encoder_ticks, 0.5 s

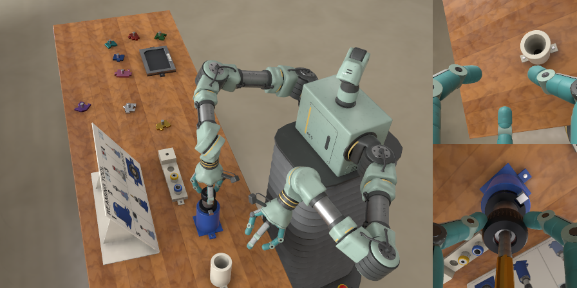R joints 109 12 -106 86 -100 96 -150, 515 -16 179, 0 0 -100, 98 18 -1, 47, tips 0 -31 147, 27 16 148, -27 16 147. L joints 92 55 -71 133 -154 121 -60, 493 255 249, 60 5 -80, 1 -100 -6, 58, tips 0 37 147, 32 -19 147, -32 -18 147. Torso joints 362. Base. Camera 1001 939 1510, -33 -62 -71, -90 44 3
3284,2185,844,3023,912,3144,339,47,0,-31,147,27,16,148,-27,16,147,3100,2675,1236,3562,301,3429,1370,58,0,37,147,32,-19,147,-32,-18,147,362,0,0,2048

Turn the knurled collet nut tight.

3283,2185,846,3023,910,3147,395,28,0,-5,135,-6,-3,127,6,-3,127,3100,2676,1237,3563,301,3429,1371,58,0,37,147,33,-18,147,-32,-19,146,362,0,0,2048
